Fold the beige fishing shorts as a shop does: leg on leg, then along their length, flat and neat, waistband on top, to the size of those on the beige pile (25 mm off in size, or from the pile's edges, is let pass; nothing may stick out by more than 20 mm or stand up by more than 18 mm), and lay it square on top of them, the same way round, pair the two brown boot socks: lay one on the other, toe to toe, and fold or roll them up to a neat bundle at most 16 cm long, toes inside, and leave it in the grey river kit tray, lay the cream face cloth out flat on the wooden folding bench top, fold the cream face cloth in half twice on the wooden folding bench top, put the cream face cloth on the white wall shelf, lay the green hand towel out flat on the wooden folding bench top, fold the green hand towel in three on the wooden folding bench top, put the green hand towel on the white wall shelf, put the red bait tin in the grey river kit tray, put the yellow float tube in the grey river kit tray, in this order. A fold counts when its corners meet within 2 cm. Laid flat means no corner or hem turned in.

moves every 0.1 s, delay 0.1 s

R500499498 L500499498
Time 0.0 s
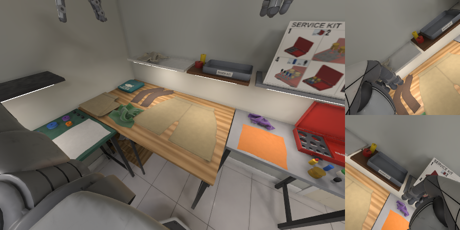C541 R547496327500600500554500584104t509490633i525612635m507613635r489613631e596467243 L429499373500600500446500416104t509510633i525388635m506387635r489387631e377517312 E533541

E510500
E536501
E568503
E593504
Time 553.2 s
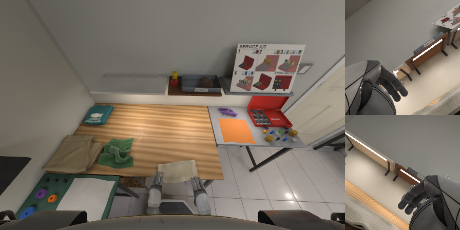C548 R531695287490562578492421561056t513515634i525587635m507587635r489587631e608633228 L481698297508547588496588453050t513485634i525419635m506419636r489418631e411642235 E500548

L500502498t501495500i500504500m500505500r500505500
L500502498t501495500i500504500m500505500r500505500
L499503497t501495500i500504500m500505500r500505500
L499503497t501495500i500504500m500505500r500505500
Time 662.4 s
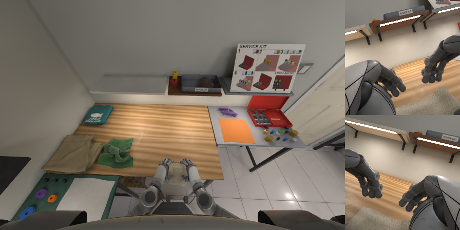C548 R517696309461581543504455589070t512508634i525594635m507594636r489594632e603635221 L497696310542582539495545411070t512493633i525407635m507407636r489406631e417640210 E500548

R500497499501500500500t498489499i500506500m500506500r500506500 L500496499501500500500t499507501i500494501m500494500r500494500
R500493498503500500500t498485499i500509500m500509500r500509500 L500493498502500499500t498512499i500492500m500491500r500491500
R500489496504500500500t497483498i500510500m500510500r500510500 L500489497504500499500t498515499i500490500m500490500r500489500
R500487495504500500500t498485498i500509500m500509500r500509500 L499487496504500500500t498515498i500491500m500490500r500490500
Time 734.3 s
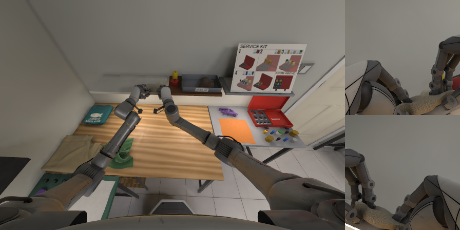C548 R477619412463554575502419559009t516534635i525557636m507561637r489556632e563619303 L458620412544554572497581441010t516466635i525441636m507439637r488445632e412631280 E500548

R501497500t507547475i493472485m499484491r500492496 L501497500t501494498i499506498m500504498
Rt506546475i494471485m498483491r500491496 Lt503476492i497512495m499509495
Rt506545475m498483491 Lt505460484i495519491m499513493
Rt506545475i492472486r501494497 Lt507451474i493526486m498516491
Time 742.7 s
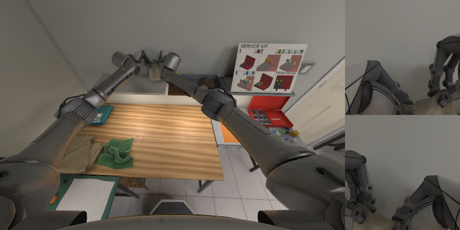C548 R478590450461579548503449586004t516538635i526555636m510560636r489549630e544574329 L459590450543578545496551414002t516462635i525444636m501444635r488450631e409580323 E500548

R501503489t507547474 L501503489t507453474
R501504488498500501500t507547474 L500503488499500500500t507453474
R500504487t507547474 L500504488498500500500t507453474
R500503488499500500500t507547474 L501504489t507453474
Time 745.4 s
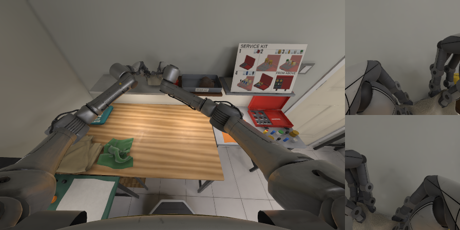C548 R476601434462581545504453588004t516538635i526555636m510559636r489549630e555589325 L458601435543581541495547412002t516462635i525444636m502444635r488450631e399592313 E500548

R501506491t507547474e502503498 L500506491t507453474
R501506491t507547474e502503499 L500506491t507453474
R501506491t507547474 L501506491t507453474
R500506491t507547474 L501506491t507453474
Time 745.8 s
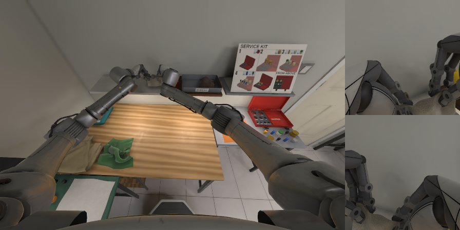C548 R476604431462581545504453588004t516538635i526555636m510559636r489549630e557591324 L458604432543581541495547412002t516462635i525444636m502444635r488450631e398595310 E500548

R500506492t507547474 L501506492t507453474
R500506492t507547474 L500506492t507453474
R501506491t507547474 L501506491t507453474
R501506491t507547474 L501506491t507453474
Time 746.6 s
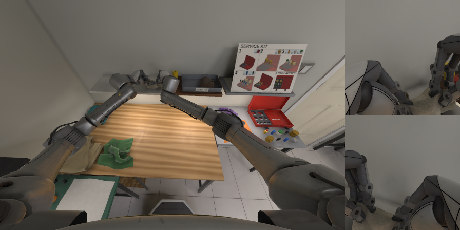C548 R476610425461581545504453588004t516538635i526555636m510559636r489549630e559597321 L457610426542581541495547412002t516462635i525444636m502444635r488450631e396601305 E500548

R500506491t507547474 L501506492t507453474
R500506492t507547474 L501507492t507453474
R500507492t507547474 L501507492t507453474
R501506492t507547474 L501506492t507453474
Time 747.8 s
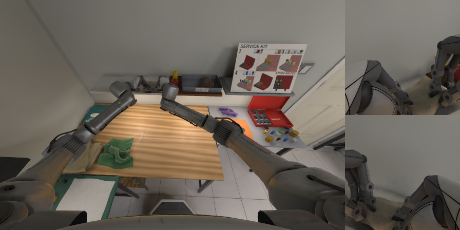C548 R475617419461581545504453588004t516538635i526555636m507559637r489549629e560604317 L457617420543581541495547412002t516462635i525444636m502444636r488450631e395606299 E500548

Rt507547474 Lt507453474
Rt507547474 Lt507453474
Rt507547474 Lt507453474
Rt507547474 Lt507453474
R501499500t507547474 Lt507453474
Rt507547474 Lt507453474
R501499499t507547474 Lt507453474
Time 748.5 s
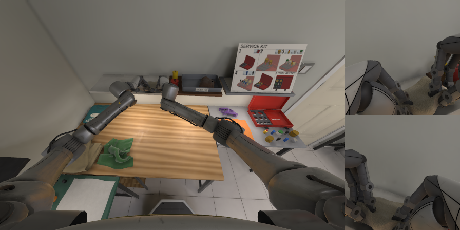C548 R475617419462581545504453588004t516537635i526555636m507559637r489549629e560603317 L457617420543581541495547412002t516462635i525444636m502444636r488450631e395606299 E500548

Rt507547475 Lt507453475
Rt505540481i494478489m499488493r500503501 Lt505461481i494522490m504510494r500494502
Rt500513495i499501499m500506498r500518503 Lt500487495i499497500m504492500r499481503
Rt497485499i501527501m500525500r500536503 Lt497515499i501475500m503474500r500466502
Rt496475499i501533500m500521499r500530502 Lt496526499i501471499m502472500r500468499
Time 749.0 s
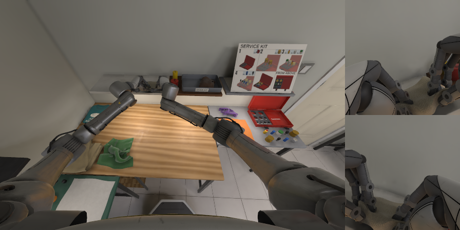C548 R475617419462581545504453588013t516537634i526564637m507568636r489567632e560603317 L457617420543581541495547412011t517461634i526436637m505433636r488431634e395607299 E500548

Rt495470499i499528497m499521499r500517499 Lt495531499i498473497m501477498
Rt498484500i498512498m500511499r500510498 Lt497516499i498487498m501489499
Rt499496500i498502499m500506500 Lt499504500m500496500
Rt500502500 Li500500501m500500501
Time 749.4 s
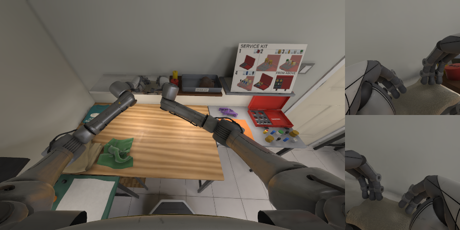C548 R475617419461581544504453588063t512511634i525590635m506589635r489587631e560603317 L457617419543581541495547412062t512489633i525411635m507411635r488411632e395606299 E500548

Ri500499500r500501500
R502498497 L501499498t500499500
R502498496 L501498497
R502498496 L501498496
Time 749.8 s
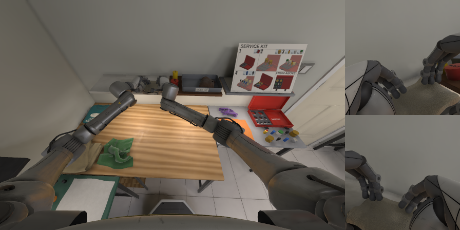C548 R475616419461581544504453588060t512513634i525589635m506589635r489589631e560604317 L457617419543581541495547412060t512487634i525411636m507411636r488411632e395606299 E500548

L501498496
R501498497e501497502 L501498497
R501498496 L501498497
R501498496 L501498497
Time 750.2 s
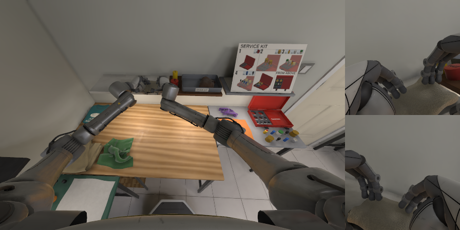C548 R475616418462581545504453588060t512513634i525589635m506589635r489589631e561603317 L457616418543581541495547412060t512487634i525411636m507411636r488411632e394607298 E500548

R501499496 L501498496
R501499496 L501498496
R501498496 L501498496
hold
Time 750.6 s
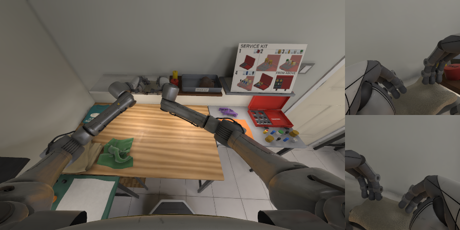C548 R475616417462581545504453588060t512513634i525589635m506589635r489589631e562604316 L456616417543581541495547412060t512487634i525411636m507411636r488411632e394607298 E500548

R502498497 L501499497
R502499496 L501499496
R502499496 L501498496
R501498496 L501498496
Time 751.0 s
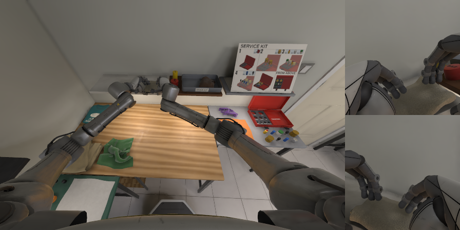C548 R476616416461581544504453588060t512513634i525589635m506589635r489589631e562604316 L456616416543581541495547412060t512487634i525411636m507411636r488411632e393607297 E500548

R501498496
L500499497
R502498497 L501498496
R501498496 L501498496
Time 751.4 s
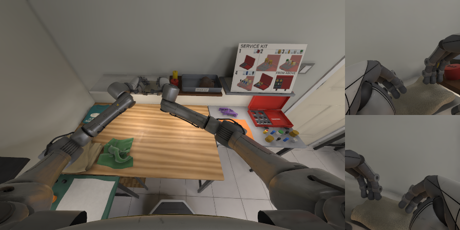C548 R476616415462581544504453588060t512513634i525589635m506589635r489589631e563604316 L456616416542581541495547412060t512487634i525411636m507411636r488411632e393607297 E500548

R501498496 L501498496
R501498497
R502498497
R502499498 L501499498
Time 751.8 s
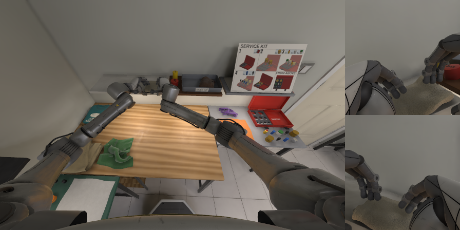C548 R476615414461581544504453588060t512513634i525589635m506589635r489589631e563605316 L456616415542581541495547412060t512487634i525411636m507411636r488411632e392608296 E500548

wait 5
L501498499
hold
hold
R501498499 L501498499m500501500
R501494498t501504500i500496500m500496500r500496500 L500495499t501496500i500503500m500504500r501504500
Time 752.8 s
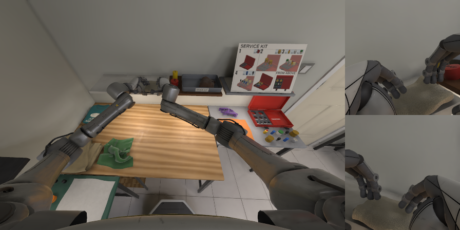C548 R476615414461581544504453588060t512513634i525589635m506589635r489589631e563605316 L456615415543581541495547412060t512487634i525411636m507411636r488411632e392608296 E500548

R502489498t501507500i500492500m500493500r500493500 L498491499t501493500i500507499m500508499r501507500
R502483499t502510500i500490500m500490500r500490500 L495486499t502490500i500510499m500510499r500510500
R502480499t502511500i500489500m500489500r500489500 L492483499t502489500i500511500m500511500r500511500
R502480499t502510500i500489500m500489500r500489500e502488507 L490485499t502490500i500511500m500510500r500507500e490486503
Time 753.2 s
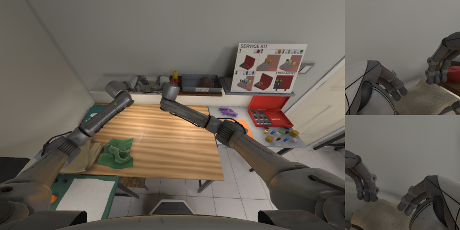C548 R476610414461581544504453588043t514521634i525580635m506581635r489581631e564603317 L454611415543581541495547412043t514479634i525419635m507421635r489420632e389605297 E500548

R503481499499500500500t501507500i500495500m500495500r500496500 L489488500t501493500i500504500m500504500r500505500e490486503
R503482503498499500500t500502500i500496500m500496500r500497500 L488491501501502500500t500498500i500504500m500503500r500504500
R504484509496499500500t500502500 L487494502502504501500t500502500i500499500m500501500
R504484515495500499500t500503499i500497499 L484495504502505502500t500491498i499506499m500504499
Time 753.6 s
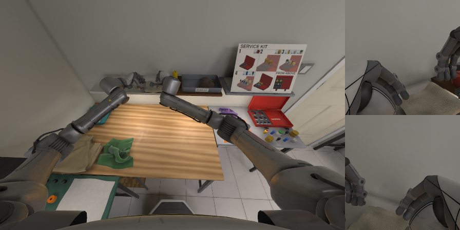C548 R477603415461582542503455589028t515529634i525572635m506572635r489573631e564597321 L449607416543580541493548412028t515471634i525427635m507428635r489427632e384599297 E500548

R505485518495500499500t501515496i499491497m500495498 L482495506502505501500t500499500i500501500m500501500
R506485520495499499500t500500501i500501500m500499500 L481495507503505501500t500497500i500502500m500501500
R507487521495499499500t500504499i500498500m500498499 L481496507503505502500t501487496i500507498m500504499
R506489518495500499500t499493502i501505502m500502501 L482497507502505502500t500501500i500499500m500499500
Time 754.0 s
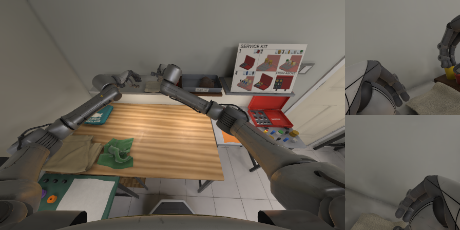C548 R478598424462586535502462593018t516535633i524568634m506569635r489572631e562587326 L441606419544580540486551415022t516468634i525430635m507430635r489428632e378590297 E500548

R504491515496500500500 L482497507502505501500t499504501i500498501
R503493509497500500500m500502501 L482497507502505501500m500497501
R502496503497500499500 L483498507502505502500
R502497500 L483500506502505502500
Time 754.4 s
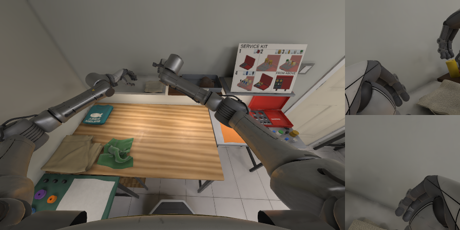C548 R479595429462588530501468595024t515531634i525571636m506571635r489572631e560582328 L434606422546580540479553418023t515469634i525429635m507429635r489428632e374580298 E500548

R502499499500500500500 L483502506502504501500
L484503506502503501500
L488505505502504502500
L487508504502505502500
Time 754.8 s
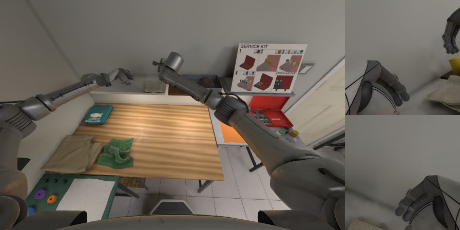C548 R480595430463588529501469595024t515531634i525571636m506571635r489572631e559581328 L426607426547579540473556421024t515469634i524429636m507429635r489428632e373569302 E500548

L486509505503505502500
L486511506503504501500
L487512506502504501500
L490510504502503501500
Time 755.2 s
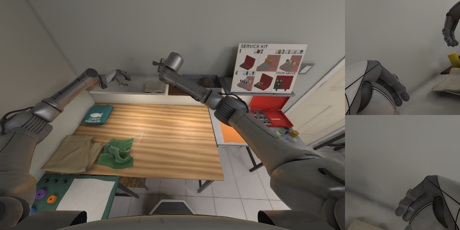C548 R480595430463588529501469595024t515531634i525571636m506571635r489572631e560581328 L420611429548578540467558426024t515469634i524429636m507429635r489428632e378579304 E500548

L493507502501502501500
hold
L500499499
L501498498501500501500
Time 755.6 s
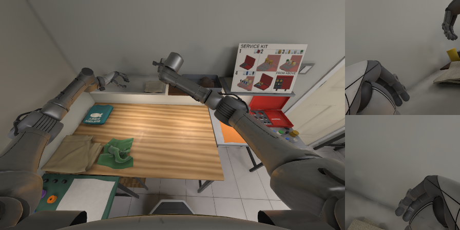C548 R480595429463588529501469595024t515531634i525571636m506571635r489572631e559581328 L416615430549578539464559428024t515469634i524429636m507429635r489428632e383582306 E500548

hold
hold
R501500500502500500500 L504493499498499500500
R500501502504500500500 L506488500496498501500
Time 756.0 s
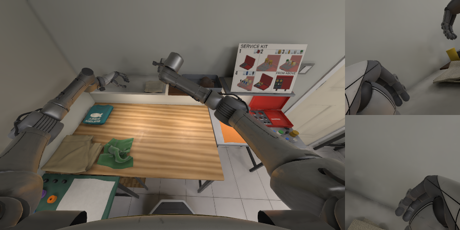C548 R480595429463588529501469595024t515531634i525571636m506571635r489572631e560581328 L416615431549578539463559428024t515469634i524429636m507429635r489428632e383582307 E500548

R499503504507501500500e494503499 L510483502494496501500e498479508
R498505506509501499500 L512480503493495501500e498474508
R498505507510501499500 L513478503492495502500e501474510
R498505506510501500500 L514480504491495502500e505475511
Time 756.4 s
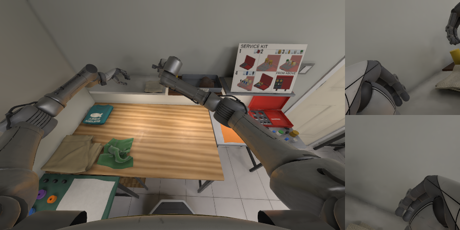C548 R479597432464586537501461592024t515530634i525571636m506571635r489572631e559583328 L419610432546581535467553422024t515469634i524429636m507429635r489428632e381574308 E500548

R498505505511502500500 L515483505492494501500
R498505505511502500500 L515485505492494501500
R498504503510501500500 L515488505492495502500
R498504502510501500500 L515492505492495502500
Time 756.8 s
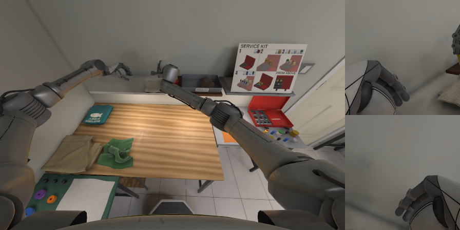C548 R477599436466579552503446584025t515530634i525571636m506571635r489572631e554589325 L425603435542587527473540412024t515469634i524429636m507429635r489428632e383561313 E500548

R498505501 L516495505495496501500
R498504501503500500500 L516497505499496500500
R498502501501500500500 L516499505
R498502501 L517500505501497500500
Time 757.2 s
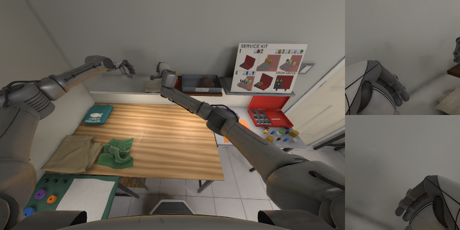C548 R476601438467575557503440580025t515530634i525571636m506571635r489572631e552591323 L430601437540589524478534409024t515469634i524429636m507429635r489428632e386559316 E500548

R498501501 L517499506501497500500
R499502501 L517499506501497500500
R499501500 L518500506500497500500
R498501500 L518501507500496500500
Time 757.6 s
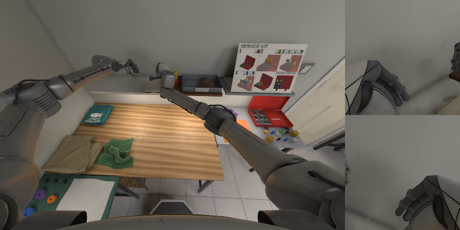C548 R475602439467575558503440580025t515530634i525571636m506571635r489572631e549591323 L436602441539588526481535408024t515469634i524429636m507429635r489428632e390560319 E500548

R498501500 L518502507501496500500e519501511
R498502499 L519502507501497500500e521503511
R499502499 L519502508501497500500e523506510
R499502499 L519505508501497500500
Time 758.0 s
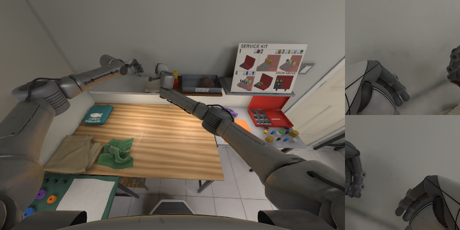C548 R473604440467575558503440580025t515530634i525571636m506571635r489572631e547591323 L443603445538588528486535407024t515469634i524429636m507429635r489428632e396560322 E500548

R499501499 L519506509501497500500
R499500499 L519506508500497499500
R499500498 L517505506500497500500
L512504504501498500500
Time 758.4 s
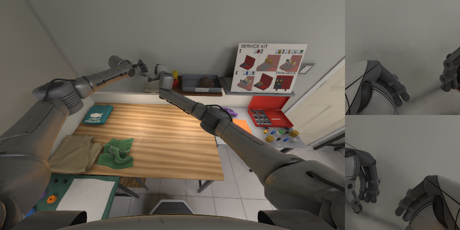C548 R472605440467575558503440580025t515530634i525571636m506571635r489572631e545591323 L451606450538588529490535407024t515469634i524429636m507429635r489428632e405563326 E500548

R501499498 L507501500
hold
hold
hold
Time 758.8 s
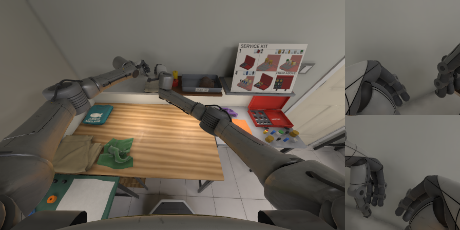C548 R471605440467575558503440580025t515530634i525571636m506571635r489572631e544591323 L453607452537588530491536407024t515469634i524429636m507429635r489428632e409565327 E500548

L502499497
hold
hold
R503498497
